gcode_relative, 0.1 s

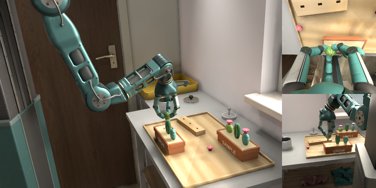R 409 221 110, 0 0 -100, -19 -98 0, 17, tips 0 -13 151, 14 8 150, -19 11 153. Base. Camera 374 -842 595, -6 94 -34, 100 3 -9

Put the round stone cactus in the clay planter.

G91 G1 X-5.5 Y-3.7 Z-2.3 A-0.1 B-0.5 C-0.4 S2.0
